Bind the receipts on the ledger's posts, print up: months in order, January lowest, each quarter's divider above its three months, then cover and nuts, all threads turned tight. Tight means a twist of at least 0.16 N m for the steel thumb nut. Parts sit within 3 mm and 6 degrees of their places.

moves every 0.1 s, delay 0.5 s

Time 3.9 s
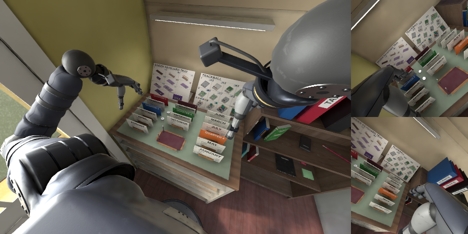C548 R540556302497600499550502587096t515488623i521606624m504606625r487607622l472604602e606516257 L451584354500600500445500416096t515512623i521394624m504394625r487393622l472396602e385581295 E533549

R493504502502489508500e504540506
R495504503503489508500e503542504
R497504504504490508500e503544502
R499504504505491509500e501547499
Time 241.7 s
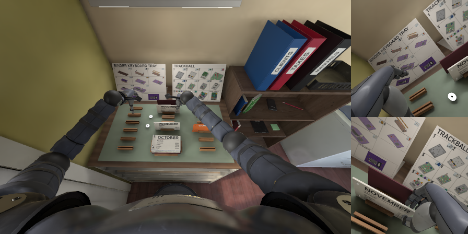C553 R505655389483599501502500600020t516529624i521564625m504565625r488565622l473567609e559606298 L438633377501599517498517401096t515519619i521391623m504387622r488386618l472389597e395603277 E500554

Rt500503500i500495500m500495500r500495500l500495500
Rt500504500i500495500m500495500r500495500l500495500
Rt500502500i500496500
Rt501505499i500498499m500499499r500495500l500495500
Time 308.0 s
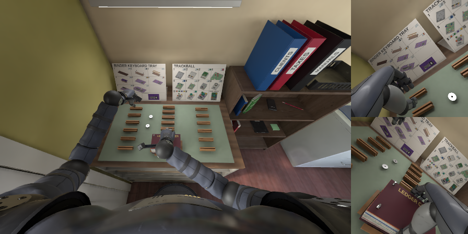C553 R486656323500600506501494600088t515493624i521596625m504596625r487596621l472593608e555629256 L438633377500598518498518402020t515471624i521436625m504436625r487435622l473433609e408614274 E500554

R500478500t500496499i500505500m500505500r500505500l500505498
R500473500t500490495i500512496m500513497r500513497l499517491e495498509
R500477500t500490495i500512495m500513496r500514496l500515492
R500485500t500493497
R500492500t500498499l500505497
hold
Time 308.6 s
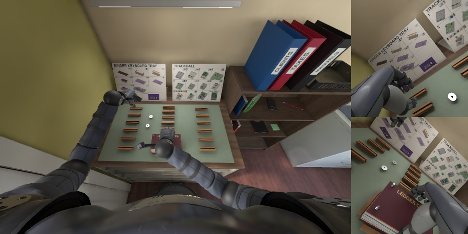C553 R486653323500600506501494600095t515490624i521600625m504600625r487599621l472594608e554629256 L438633377500598517498517402020t515471624i521436625m504436625r487435622l473433609e408614274 E500554

hold
hold
hold
hold
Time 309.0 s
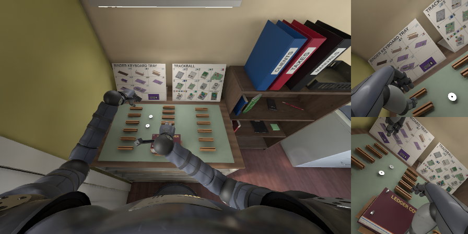C553 R486644323499600506501494600096t515481620i521613620m504613622r487613618l472609599e553628259 L438633377500598517498517402020t515471624i521436625m504436625r487435622l473433609e408614274 E500554

Lt500504501i500494501m500498500r500501499
Lt500517503i501481503m500487503r501511493l501505498
Lt500531501i502471501m501472502r502525473l505520487
Lt501534498i502466497m502466500r502523458l507528469
Lt501526496m502472497r501511459l504519459
Lt500514497l501507469
Lr500497490l500500482
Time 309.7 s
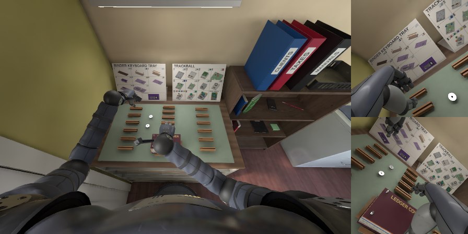C553 R486644323500600506501494600096t515481620i521613620m504613621r487614617l472610599e552628259 L438633377500598518498518402025t515473625i521432626m504434625r487436621l473434609e408614274 E500554

Lr500500494
Lm500499500l500500496
R501500501t500504502i500495503m500496502r500497502l500492505 L501501499t500496501i500507501m500505500
R506499505t500512505i500487505m500488504r500490504l500487508 L504503495499500500500t500488501i500516501m500513500
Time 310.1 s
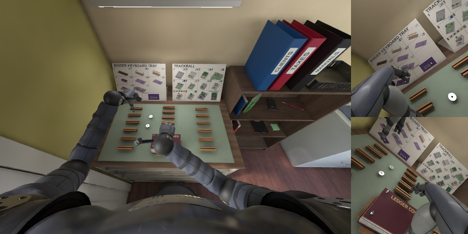C553 R486644323499600506501494600096t515481620i521613620m504613621r487614617l472610599e552628259 L438633377500598518498518402096t515509624i524396625m506398626r490461575l479462572e408614274 E500554

R513498512501500500500i500486505r500489504 L508506490497500500500t500489501i500515501
R523497521t500510503i500489502m500490502r500490502l500490505 L515511482495500500500t500487500i500512500m500512500
R532496529501501500500t500507501i500491501m500488501r500489501l500491503 L522517475493500500500t500488500i500512500m500512500
R537494533502501500500t500505500i500488500m500488500r500487500l500491502 L524523472492500500500t500487500i500510500m500512500
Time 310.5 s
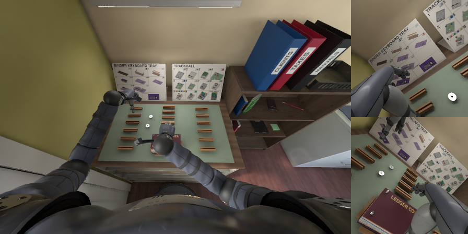C553 R486644323499600506501494600096t515481620i521613620m504613621r487614617l472609599e552628259 L438633377500598518498518402096t515512623i524395624m506394625r490460567l478461560e408614274 E500554

R539494535502500500500t500505500i500488500m500488500r500488500l500492501e532491519 L522527474493500501500t500489500i500505500m500506500
R539495535502500500500t500511500i500489500m500488500r500488500l500494500e534488521 L518532478494500500500t500496500i500503500m500505500
R539495536502500500500t500511500i500491500m500489500r500489500l500495500 L513536484495500500500t500497500
R538495535502500500500t500511500i500495500m500495500r500495500 L507538491497500500500t501495500i500504500m500504500r500499499l501500499
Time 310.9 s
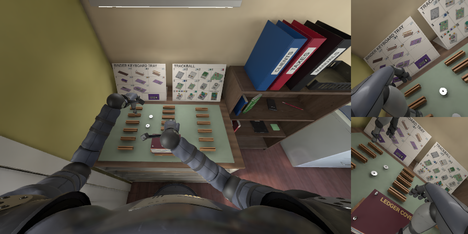C553 R494643330500600507501493600090t515494625i521598625m504600625r487601621l472594608e556627261 L443637371501599512498512401071t515498624i524413625m506410625r490460567l478461560e409615272 E500554

R538494535t500510500i500496500m500496500r500496500 L503536496t500498500i500501500m501501500
R538494535502500500500i500495499m500497499 L501528498t500493500i500503500m500504500
R539495535t500501500i500499500m500498500 L500518500500500500500t500501500i500498500m501500500
R539495535502501500500t500505500i500497500m500498500r500499500 L500509500t500502500m500499500
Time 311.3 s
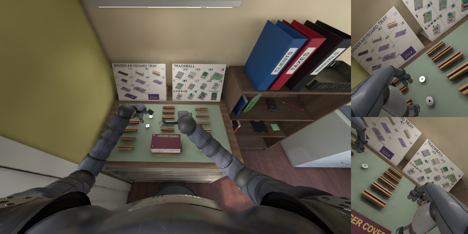C553 R510641345500600510501490600065t515504625i521583626m504584626r487585622l472583609e569624269 L451650360500600502498502400051t515487624i524421625m506419625r490460567l478461560e413620266 E500554

R539495535502501500500t500501499i500502500m499500500 Li500498500m500498500
R538494535502500499500t500501500e518485513
R538494535502500499500i500502500m500501500
R537495533502500500500
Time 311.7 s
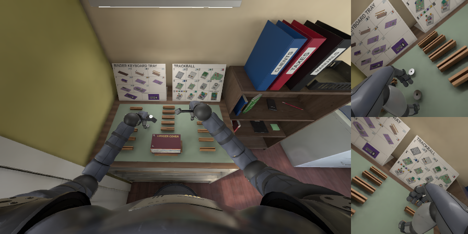C553 R528638361500599512501488599048t515515625i521577625m504578625r487580622l472581609e579620274 L453664358500600500498500400043t515482624i524424625m506423625r490459566l479461559e416622262 E500554

R534495531502500500500
R526496523502501500500
R517498515
R508499507
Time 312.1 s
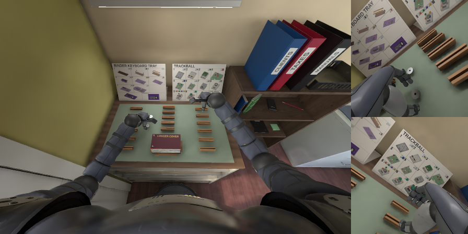C553 R545636377500599515501485599047t515516624i521578625m504578625r487579622l472581609e586614279 L453665358500600500498500400048t515485624i524422625m506421625r490459566l479461559e416623261 E500554

hold
hold
L500507500t500495500i500504500m500504500
L500514501t500487500i500512500m500512500
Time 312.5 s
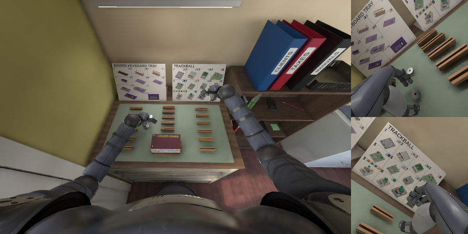C553 R558634389500599517502483599048t515515625i521578625m504578625r487579622l472581609e590608284 L452665358500600500498500400048t515485624i524422625m506421625r490459566l479461559e416623261 E500554

L500515501i500512500m500512500
L500510500t500496500i500505500m500505500
L500505499t501491498i500505499m500504499r500500499
Lt500498500i500503500m500503500r500501500
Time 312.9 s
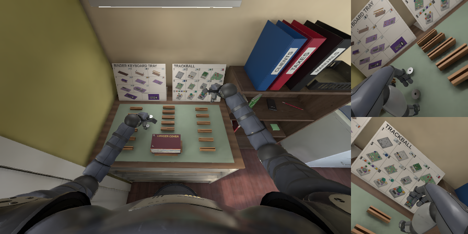C553 R559634390500599517502483599048t515515625i521578625m504578625r487579622l472581609e591607285 L453665358500600500498500400048t515485624i524422625m506421625r490459566l479461559e416623261 E500554

L500502500t500497500m500504500
Lt501494499i499504499m500503499
Lt502481494i499509497m500507497r500500497l500499498
Lt503474490i498512496m499510495l501500497
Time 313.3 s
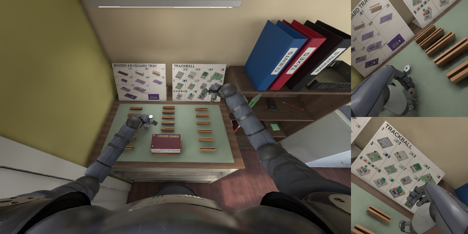C553 R559634390500599517502483599048t515515625i521578625m504578625r487579622l472581609e591607285 L452670358500600500498500400026t515474624i524433625m506432625r490459566l479461559e417623261 E500554

Lt503478492i499510497m499507497r500500497l501500497
L500500500t502480493i499511497m500509497r500500497l501499498
L500494500t502482494i499510497m500508497r500500497l500500498
L500484500t502484495m500507498r500500497l500500498
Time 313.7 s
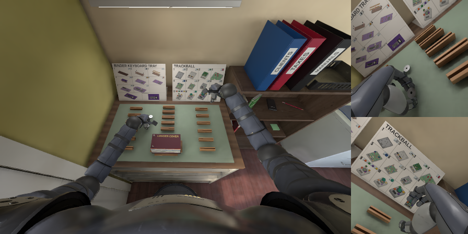C553 R559634390500599517502483598048t515515625i521578625m504578625r487579622l472581609e591607286 L452670358500600500498500400020t515471624i523436625m506436625r490460566l479461559e417623261 E500554

L500468501t501487496i498508498m500506498r500499497l500500498
L500456500t501489497m500505498r500499497l500499498e491493510
L500449499t501491498i498507499m500504499l500499498
L502450496500498500500t501492498i499506498m500503499r500499498
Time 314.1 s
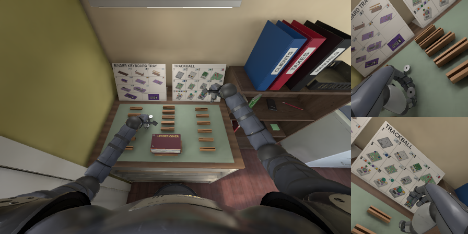C553 R559634390500599517502483599048t515515625i521578625m504578625r487579622l472581609e591607285 L453670358500600500498500400017t515468623i524436625m506437624r490460562l479460555e417623261 E500554

L509463484499492500500t501492498i499505498l500499499
L517478471499487500500t501494499i499504499m501501500r500499499l500499499
L521489463500483500500t501495499r500498499
L522495461500482500500t501494498
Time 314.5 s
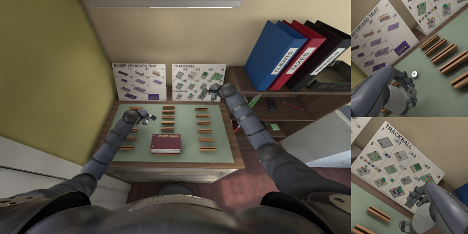C553 R559634390500599517502483599048t515515625i521578625m504578625r487579622l472581609e591607285 L453655358500600500498500400018t515469624i524436625m506437624r490460558l478460553e415622263 E500554

L522497462500482500500
L520498466499484500500t501496499i500503499m500501499r499500501l501500501
L514503476499488500500
L509507486500493501500t501494499i499504499m500502499
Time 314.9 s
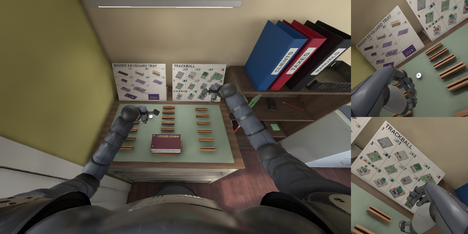C553 R559634390500599517502483599048t515515625i521578625m504578625r487579622l472581609e591607285 L457641349500600500512500401019t515470624i524436625m506437625r490459557l478459551e417622263 E500554

L504505493t501491498i499505498m500503499
L501502498499499500500i499506498r500500499l500500499
hold
Lt501491498r500499499
